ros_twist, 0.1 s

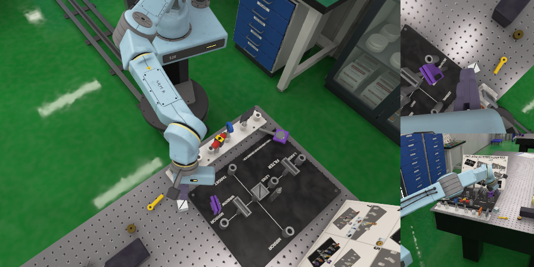R 797 -238 135, 45 -22 -86, -43 -90 0, 0. Camera 1010 -309 860, -44 22 -87, 40 92 3

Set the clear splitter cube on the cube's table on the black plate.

twist: {linear: {x: -0.082, y: -0.020, z: -0.192}, angular: {x: 0.00, y: -0.02, z: -1.03}}
gripper: {position: 0.040}
